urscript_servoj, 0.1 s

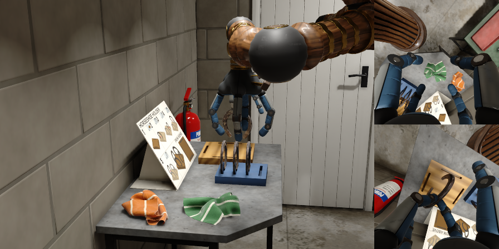R joints 85 83 -103 103 81 -79 -51, 558 -578 216, -1 0 -100, 32 95 0, 2, tips 0 -9 178, 119 0 176, 0 13 179, -115 0 177. L joints 56 84 -92 137 85 -95 -12, 470 189 331, -2 2 -100, 5 100 2, 100, tips 0 60 179, 59 0 179, 0 -60 179, -59 0 179. Torso joints 488. Base. Camera 364 1432 682, 20 -94 -26, -98 -20 -3
servoj([1.4792, 1.4541, -1.7908, 1.8021, 1.4084, -1.3869, -0.8913]) # right
rq_move(252) # right
set_thumb([0.000, -0.009, 0.178]) # right
set_index([0.119, 0.000, 0.176]) # right
set_middle([0.000, 0.013, 0.179]) # right
set_ring([-0.115, 0.000, 0.177]) # right
servoj([0.9728, 1.4581, -1.6015, 2.3858, 1.4826, -1.6569, -0.2087]) # left
rq_move(124) # left
set_thumb([0.000, 0.060, 0.179]) # left
set_index([0.059, 0.000, 0.179]) # left
set_middle([0.000, -0.060, 0.179]) # left
set_ring([-0.059, 0.000, 0.179]) # left
set_torso([0.488])
set_base([0.000, 0.000, 0.0000])

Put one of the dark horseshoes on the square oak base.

servoj([1.4529, 1.4607, -1.7841, 1.7249, 1.4201, -1.3767, -1.0999]) # right
rq_move(255) # right
set_thumb([0.000, 0.015, 0.161]) # right
set_middle([0.000, -0.024, 0.149]) # right
servoj([0.9736, 1.4567, -1.6046, 2.3861, 1.4796, -1.6559, -0.2091]) # left
set_index([0.060, 0.000, 0.179]) # left
set_ring([-0.060, 0.000, 0.179]) # left
set_torso([0.490])
set_base([0.000, 0.000, -0.0001])
